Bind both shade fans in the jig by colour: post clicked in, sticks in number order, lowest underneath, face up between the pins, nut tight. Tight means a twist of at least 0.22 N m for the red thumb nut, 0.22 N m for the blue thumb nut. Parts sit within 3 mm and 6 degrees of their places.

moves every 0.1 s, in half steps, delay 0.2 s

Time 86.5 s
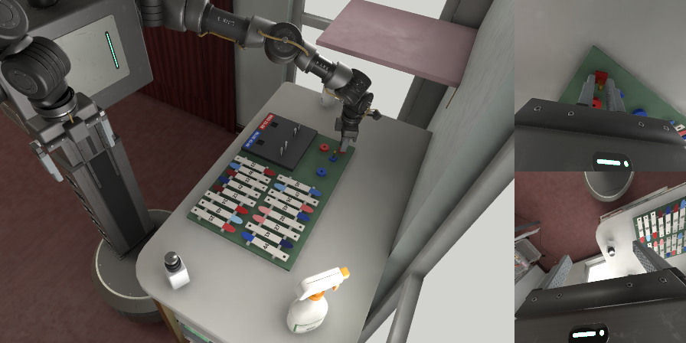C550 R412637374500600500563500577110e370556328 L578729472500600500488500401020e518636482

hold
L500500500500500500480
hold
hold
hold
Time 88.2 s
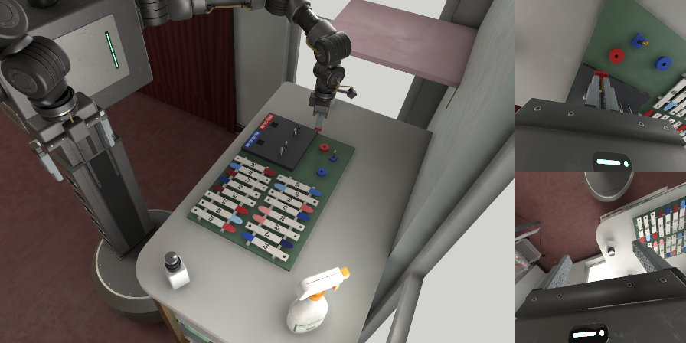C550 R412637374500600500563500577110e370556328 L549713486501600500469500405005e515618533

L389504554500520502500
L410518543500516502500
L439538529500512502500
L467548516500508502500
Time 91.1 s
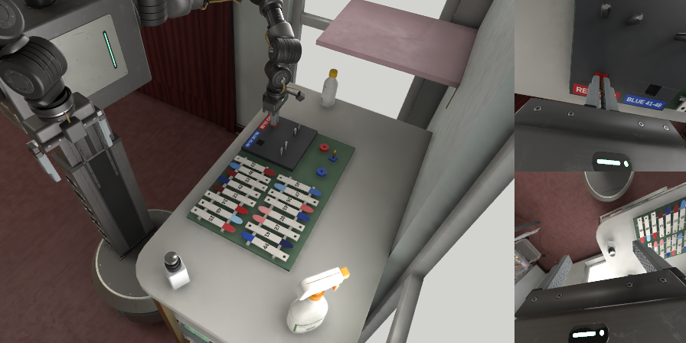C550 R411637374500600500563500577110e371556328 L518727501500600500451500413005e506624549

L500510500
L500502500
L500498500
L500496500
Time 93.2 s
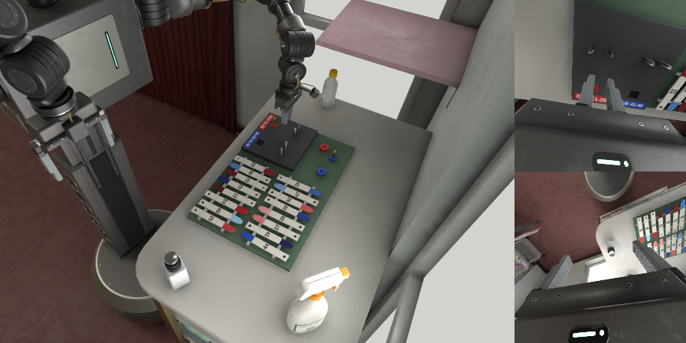C550 R412637374500600500563500577110e370556328 L533717489500600500446500416020e513620539

L598500421500506498500
L594500423500508498500e528500382
L591500427500508498500
L581500436500508498500
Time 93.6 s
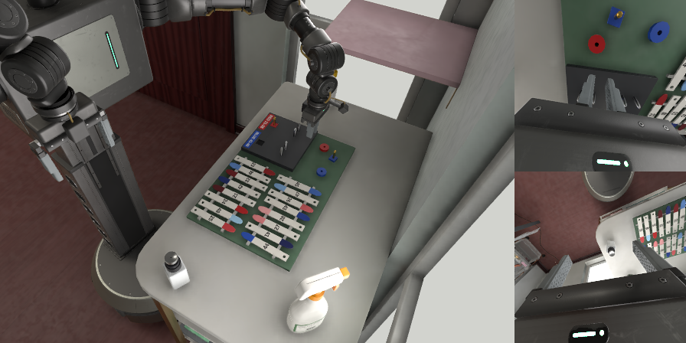C550 R412637374500600500563500577110e370556328 L553717473499600500442500419020e520621515

L560504453500506500500
L539508470500504500500
L519514487500502498500
L508514498
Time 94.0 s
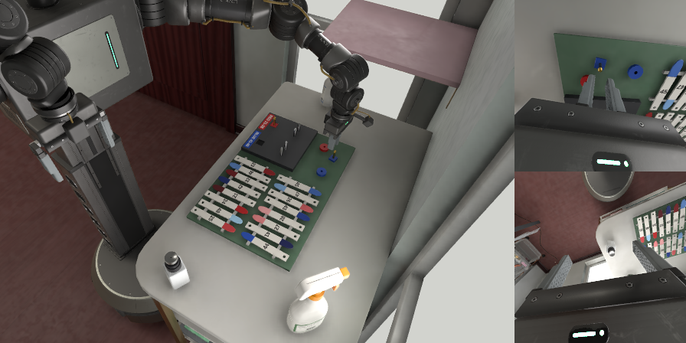C550 R412637374500600500563500577110e370556328 L567718462499600500438499421020e521624493

L502508502
hold
hold
hold
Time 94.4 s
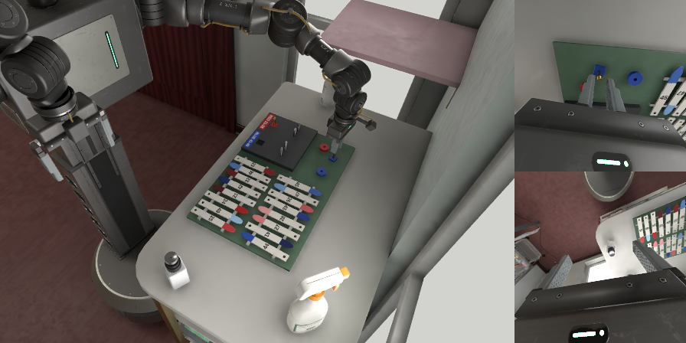C550 R412637375500600500563500577110e370556328 L568720461500600500438500421020e521625491

L500508500500502500500
L500518502
L500530504
L500538502
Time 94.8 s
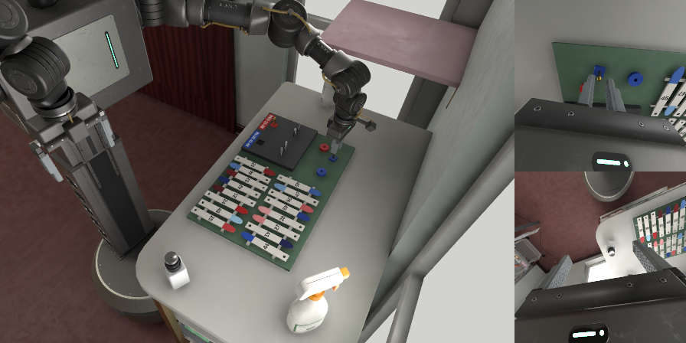C550 R412637374500600500563500577110e370556328 L568722461500600500437500422020e521627491

L500536500
L500522498
L500510500
hold
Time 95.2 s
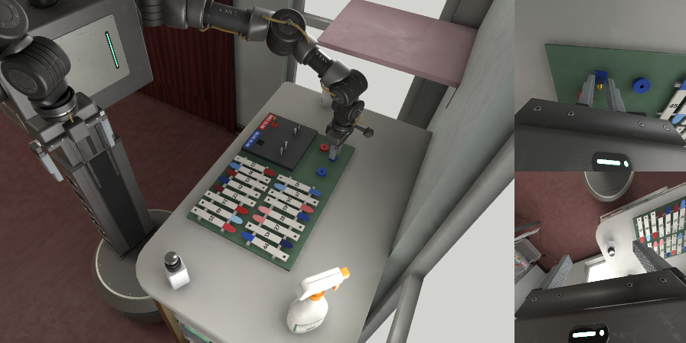C550 R412637374500600500563500577110e370556328 L568728462500600500437500422020e520631488

hold
hold
L500500500500500500480
hold
hold
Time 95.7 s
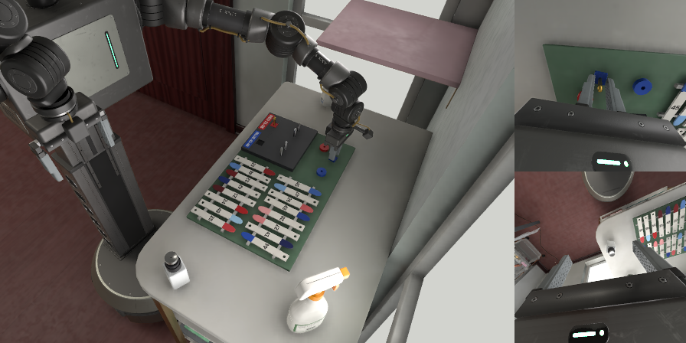C550 R412637374500600500563500577110e370556328 L568729462500600500437500422020e520632488

hold
L500498500
L500488500
L498472500
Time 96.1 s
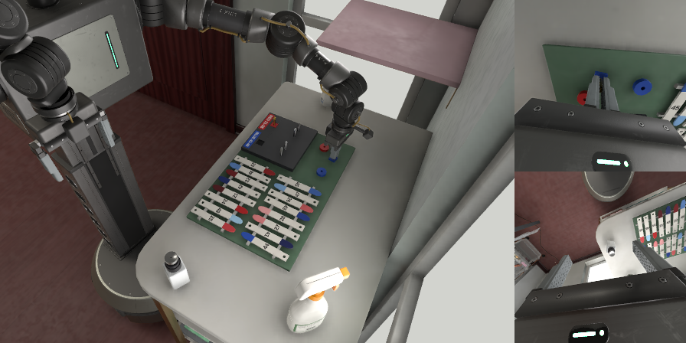C550 R412637374500600500563500577110e370556328 L568729462500600500437500422005e520632488

L492450502
L480434505500498500500
L457438512500496500500
L431456519500494500500
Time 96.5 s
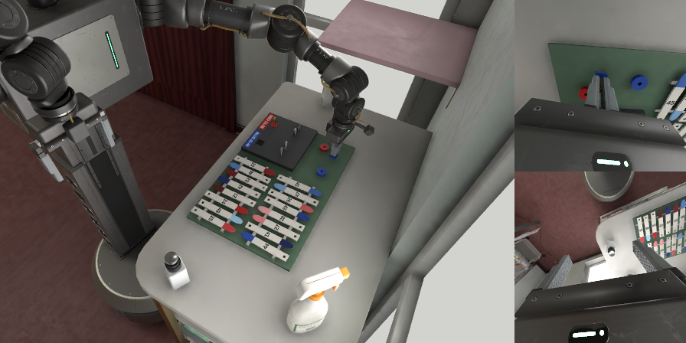C550 R413637374500600500563500577110e370556328 L567721462500600500438500422005e521624495

L405476525500492500500
L383490530500492502500
L375498530500492502500e486494581
L373502530500492502500
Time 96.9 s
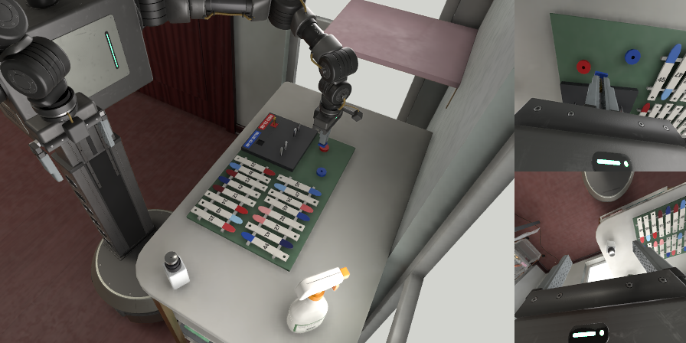C550 R412637374500600500563500577110e370556328 L551713466501600500441501419005e520620515

L371502530500492502500
L373502530500494502500
L383506528500494504500
L405512525500492504500
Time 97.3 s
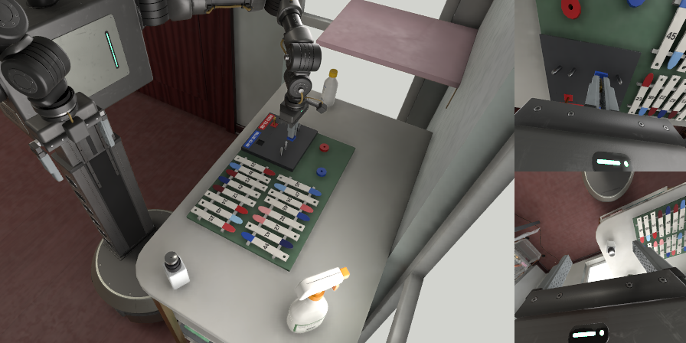C550 R412637374500600500563500577110e371556328 L524713472501600500446501416005e517620528

L433530517500494502500
L458546510500496502500
L482544503
L494532500
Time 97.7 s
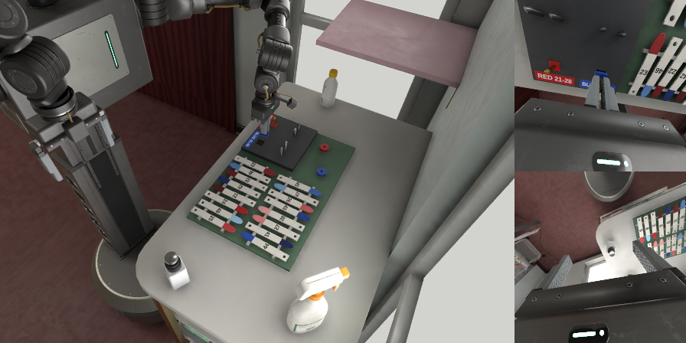C550 R412637374500600500563500577110e371556328 L506717477500600500450500414005e515625531

L498516500
hold
hold
L500500500
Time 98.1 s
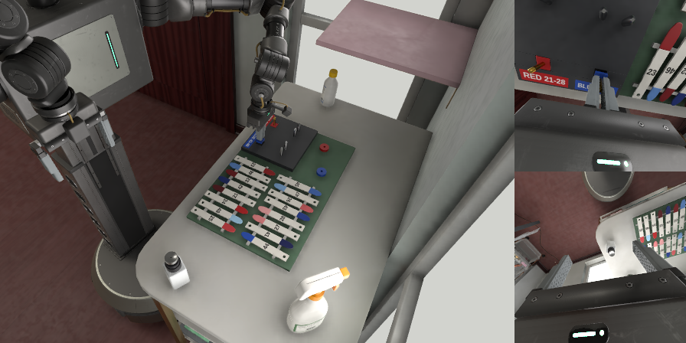C550 R412637374500600500563500577110e371556328 L505723477500600500450500413005e515627530

hold
L502504500
L502506500e502498494
L500508500
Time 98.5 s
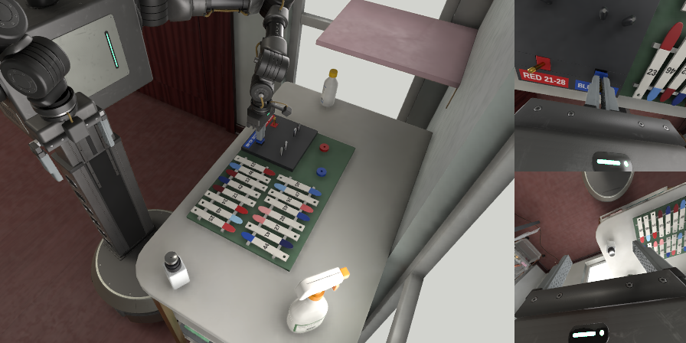C550 R412637374500600500563500577110e371556328 L505723477500600500450500413005e515627531

L500506500
L498506500
L500508500
L500510500
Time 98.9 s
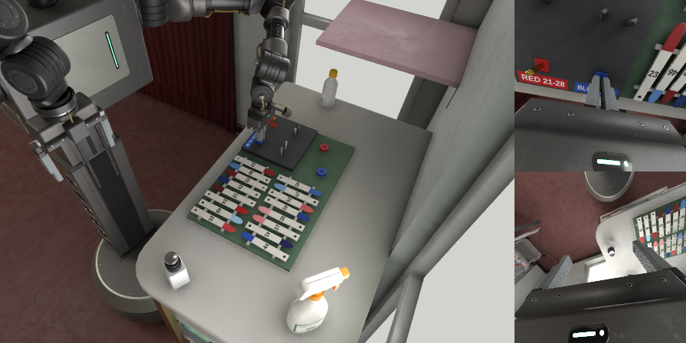C550 R412637374500600500563500577110e370556328 L505725477500600500450500413005e515627530

L500510500
L500508500
hold
hold
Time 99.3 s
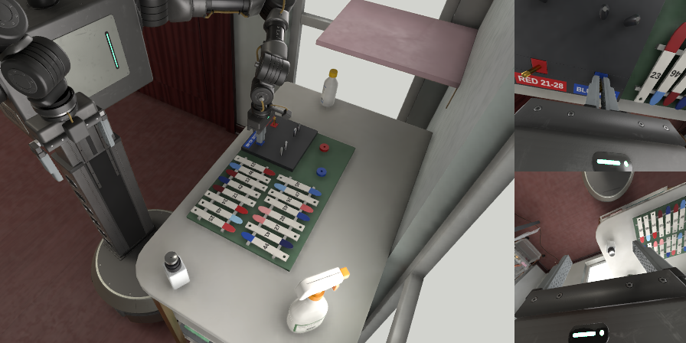C550 R412637374500600500563500577110e370556328 L505727477500600500450500413005e515628530

hold
L500508500
L500516500
L500522500
L500528500
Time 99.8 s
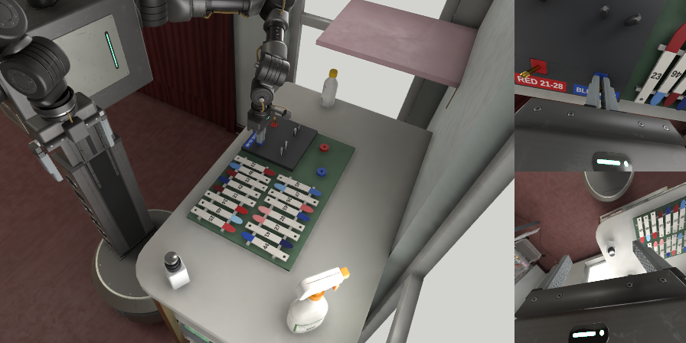C550 R412637374500600500563500577110e370556328 L505727477500600500450500413005e515629529

hold
hold
hold
L500518500
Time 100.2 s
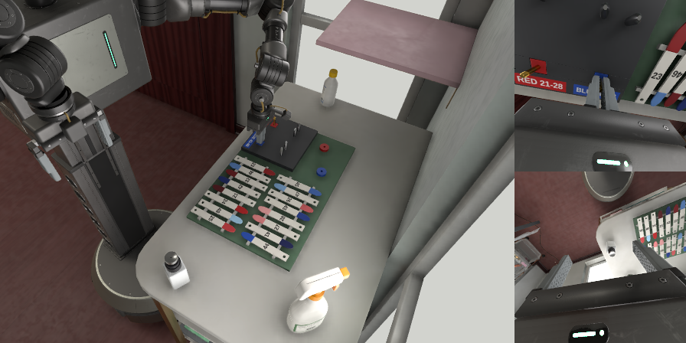C550 R411637374500600500563500577110e371556328 L505727477500600500450500413005e515629529

L500510500
L500502500
L500498500
hold
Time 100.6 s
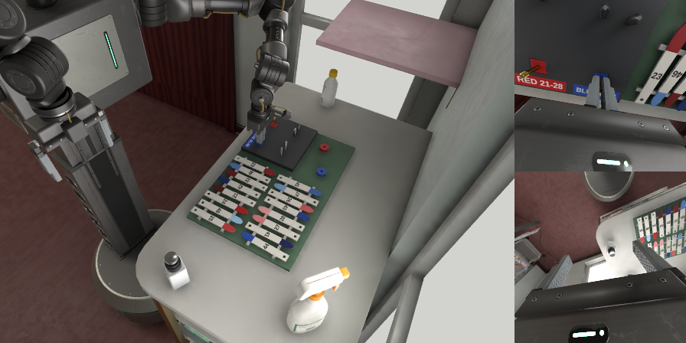C550 R412637374500600500563500577110e370556328 L505727477500600500450500413005e515629529

hold
hold
hold
L500496500500500500520
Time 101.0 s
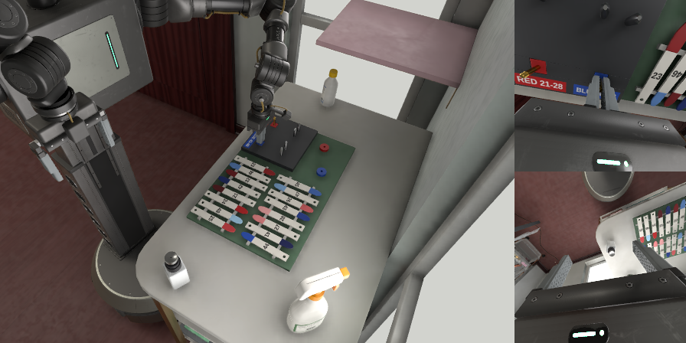C550 R412637374500600500563500577110e370556328 L505727477500600500450500413005e515629530

hold
hold
hold
hold
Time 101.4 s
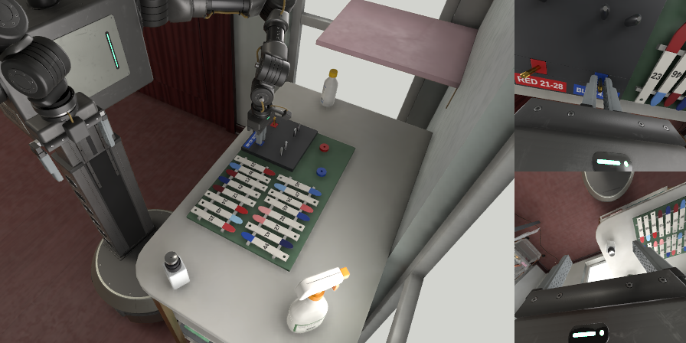C550 R412637374500600500563500577110e370556328 L505726477500600500450500413025e515628530

hold
L500500500
L500490500
L500476500
L498464498
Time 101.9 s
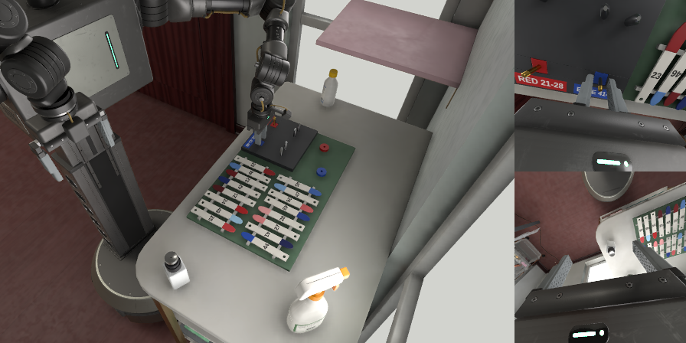C550 R412637374500600500563500577110e370556328 L505726478500600500450500413025e515628530

L496458494
L491468476
L486484455
L474496427e524500415
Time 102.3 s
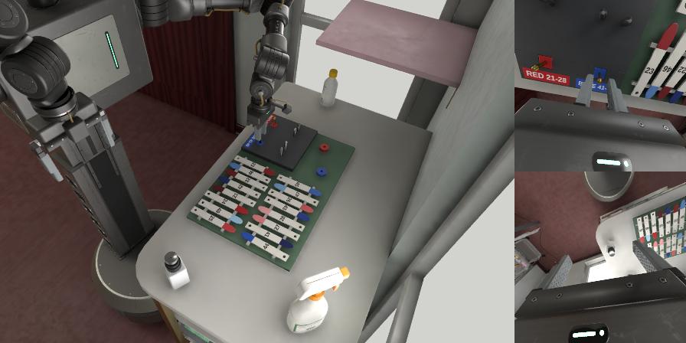C550 R412637374500600500563500577110e370556328 L504719477500600500450500413025e516625529

L465500404500498500500e526492381
L461500390e521488363
L458500384e509498359
L456500380e499496358
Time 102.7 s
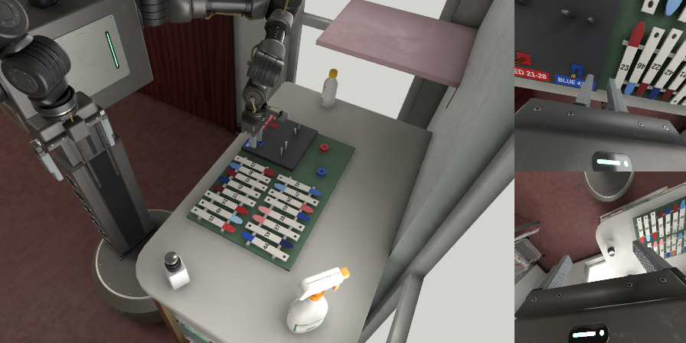C550 R413637374500600500563500577110e370556328 L499718460500600500451500413025e521623506

L458500384500498500500e487486358
L461504392e480492375
L465512404e475506397
L472530425
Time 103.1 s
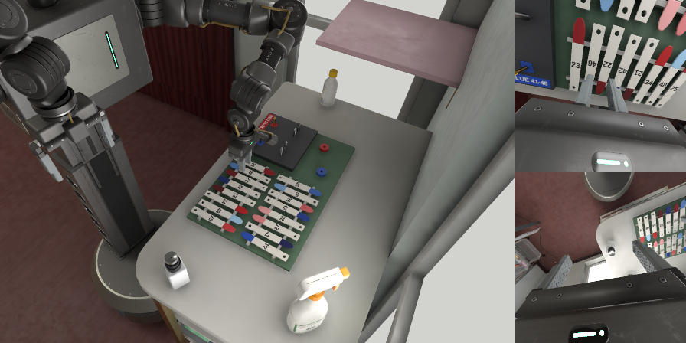C550 R412637374500600500563500577110e370556328 L490718435500600501452501412025e519622476

L482544451498498500500
L491542476
L498530492
L500516500
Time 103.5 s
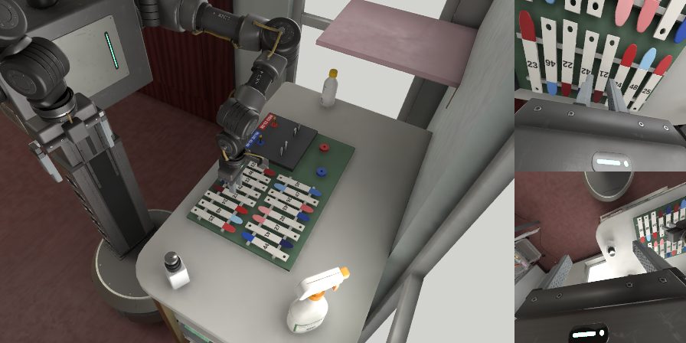C550 R412637374500600500563500577110e370556328 L485725420500600500453500412025e514628464

hold
hold
hold
hold
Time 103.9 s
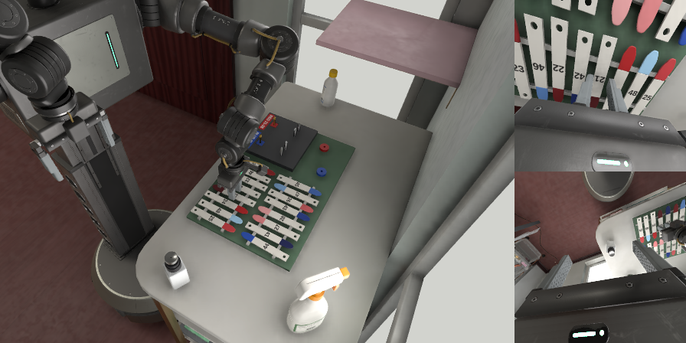C550 R412637374500600500563500577110e370556328 L485728420500600500453500412025e514630464

L502506502
L502512502
L502516502
L500512500
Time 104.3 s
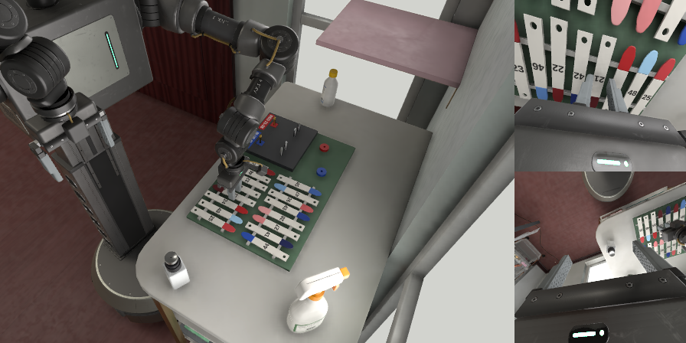C550 R412637374500600500563500577110e370556328 L485729420500600500453500412025e514631464

L500508500
hold
hold
hold
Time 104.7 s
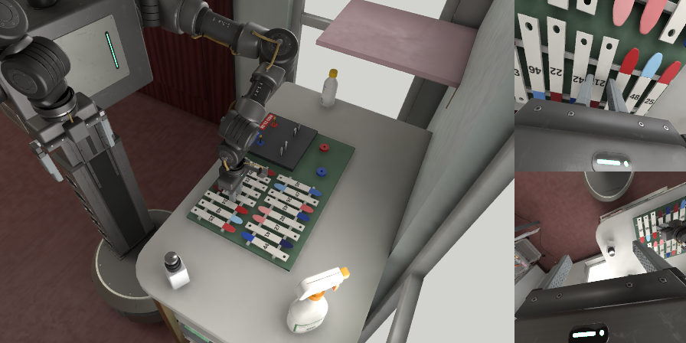C550 R412637374500600500563500577110e370556328 L485731420500600500453500412025e514632464

L498500502500500500495
hold
L500500500
L500500500500500500495
hold
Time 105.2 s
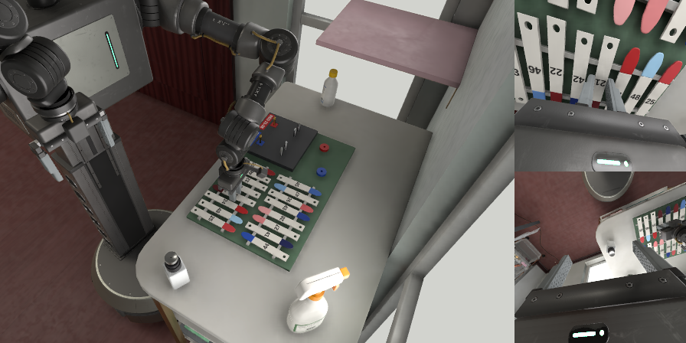C550 R412637374500600500563500577110e370556328 L485731420500600500453500412021e514632464

L500500500500500500495
L500494500
L500482500500500500504
L504464506500490500500
L509444516500472500500
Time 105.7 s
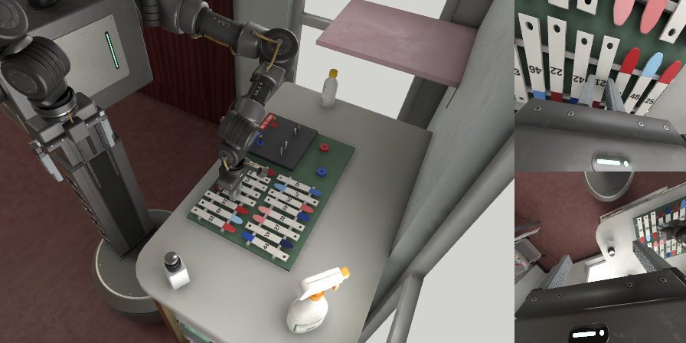C550 R412637374500600500563500577110e370556328 L485729420500600500453500412020e514631464

L522440533500448500500
L533452552500422502500
L544470570500406502500e524478585
L554486585502400500500
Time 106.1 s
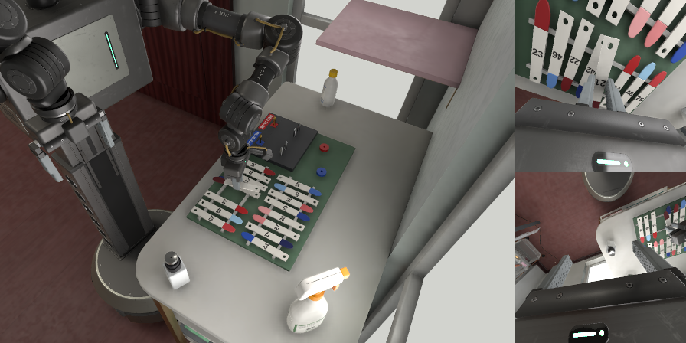C550 R412637374500600500563500577110e370556328 L489718427500600499488499401020e518624474

L559496591502400500500
L559500593500398500500
L557500591500398500500
L557500591500398500500e495492606
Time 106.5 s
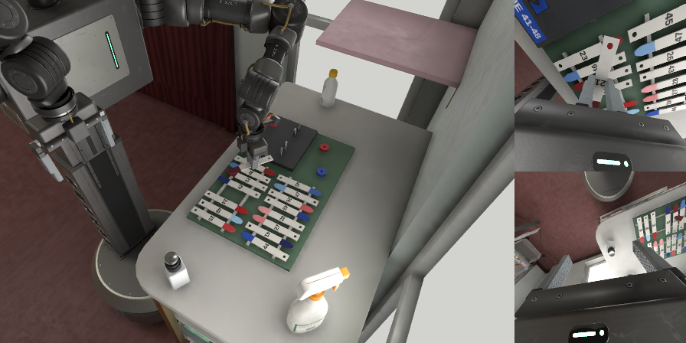C550 R412637374500600500563500577110e370556328 L501716446500600500559500419020e521623497

L557502591500398500500
L557500591500398500500
L557500591500400500500
L559500593500400500500
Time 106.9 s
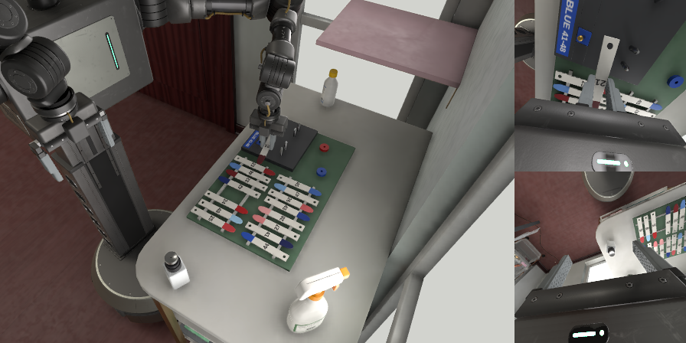C550 R412637374500600500563500577110e370556329 L513716465500600500598500482020e519622520

L557500591500398500500e472492579
L552500586502400500500
L546500574500406500500
L537500556500416500500
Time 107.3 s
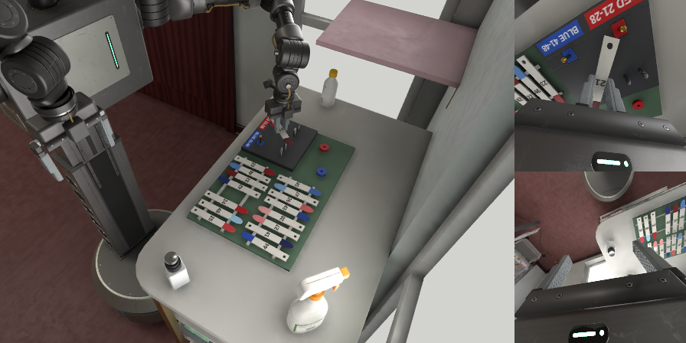C550 R412637375500600500563500577110e370556328 L525716484500600500584500554020e513621537

L524502537500438500500
L511510517500466500500
L502512506500488498500
hold
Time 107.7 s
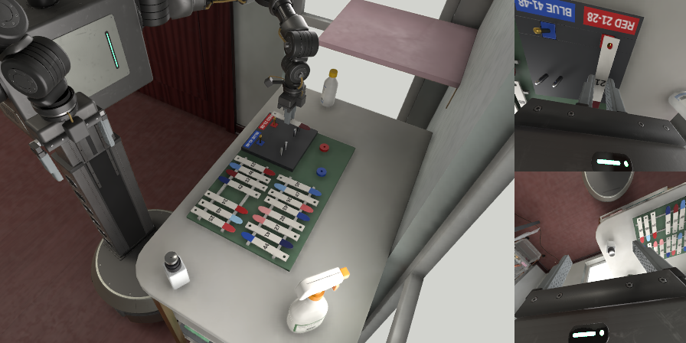C550 R412637374500600500563500577110e370556328 L531717493500600500551501586020e510622544

hold
hold
L500504500
L500508498
L500514498
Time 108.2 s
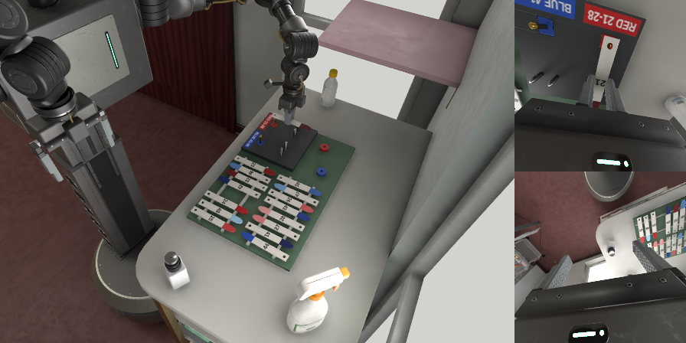C550 R412637374500600500563500577110e370556328 L531718494501600500550500587020e510622544

L500518500
L500524500
L500528500
L500530500
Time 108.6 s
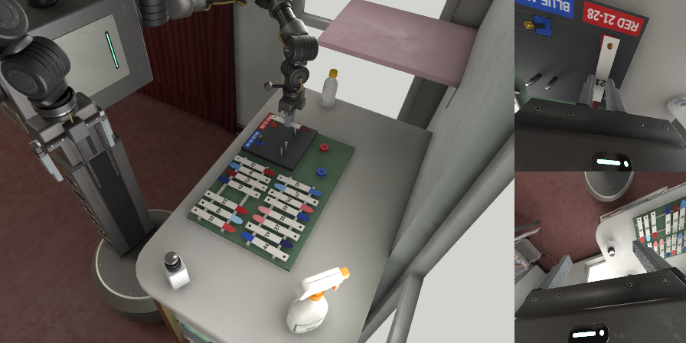C550 R412637374500600500563500577110e370556328 L531722493500600500550500587020e510624542

L500530500
L498522500500500502500
L500512500
hold
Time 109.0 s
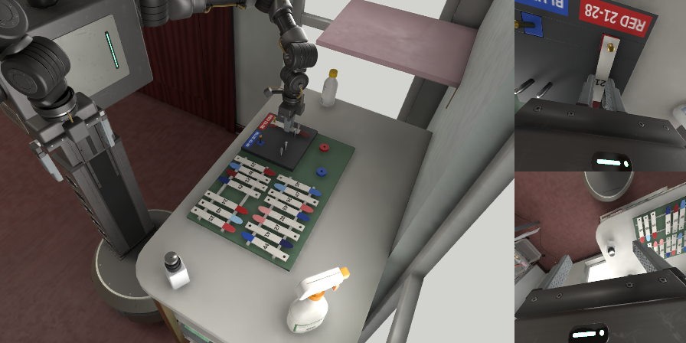C550 R412637374500600500563500577110e370556328 L531728494500600500550500587020e511626541

hold
L498500500500500498510
L500500500500500498504
L500502500
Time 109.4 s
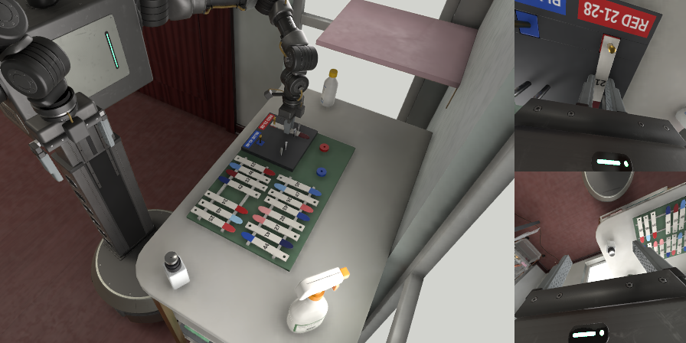C550 R412637374500600500563500577110e370556328 L531729493500600500550500587020e511627541

hold
L500498500
L500488500
L500472500e500482504
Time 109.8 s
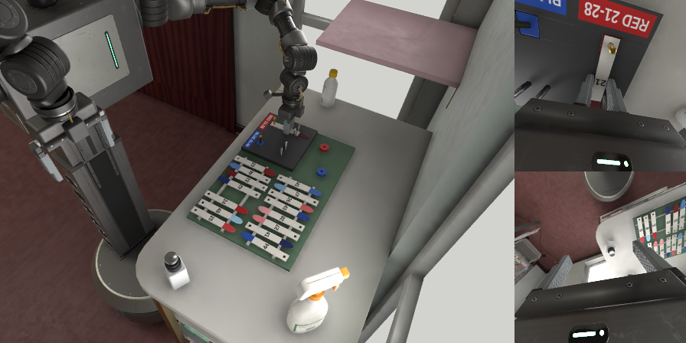C550 R412637374500600500563500577110e370556328 L531729493500600500550500587024e511627541

L500454500
L500442496
L495456480
L490478458
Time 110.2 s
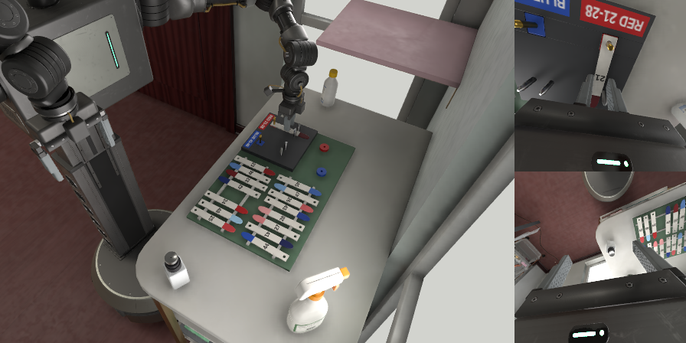C550 R412637374500600500563500577110e371556328 L531722493501600500550500587024e510622543

L486492425
L481498397
L476500379e537506396
L474500369e534504380
